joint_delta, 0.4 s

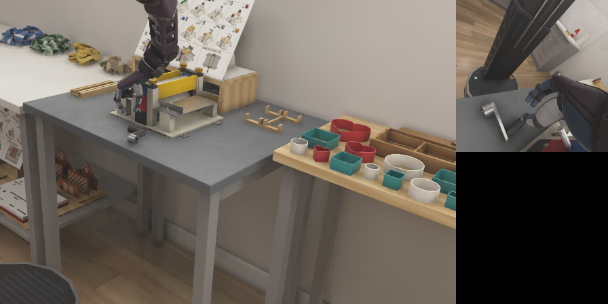R joints 69 55 -119 85 -55 53 58, 340 -243 906, 3 0 -100, -62 79 -2, 20, tips 12 23 105, 20 56 105, 5 55 105, -8 34 56, -18 33 50. Torso joints 854. Base. Camera -628 -1287 1415, 75 53 -40, 61 -79 8

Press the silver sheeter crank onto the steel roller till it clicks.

R450536528457583463535500t500500500i500500500m500500500r500501500l500500500
